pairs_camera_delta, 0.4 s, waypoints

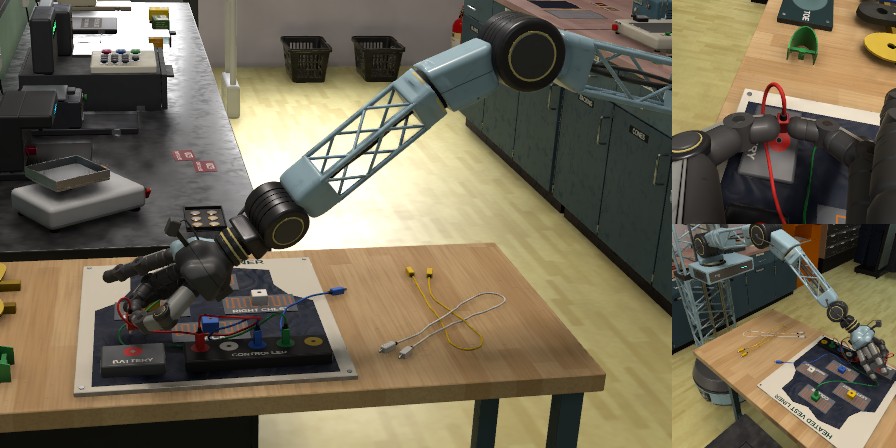R -319 146 1661, -82 58 -5, -32 -38 87, 5, tips 0 -16 158, 30 106 172, 0 13 160, -30 93 176. Base. Camera 1701, 4 -93 -36

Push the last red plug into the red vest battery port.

position x=+1 y=+22 z=+7 rotation rx=+0.2 ry=+0.2 rz=-0.1 grip=-5 thumb thumb_x=+0 thumb_y=+6 thumb_z=-4 index index_x=+0 index_y=+1 index_z=-1 middle middle_x=+0 middle_y=-11 middle_z=-6 ring ring_x=+0 ring_y=+0 ring_z=+0 | base forward=+0 left=+0 turn_left=+0.0
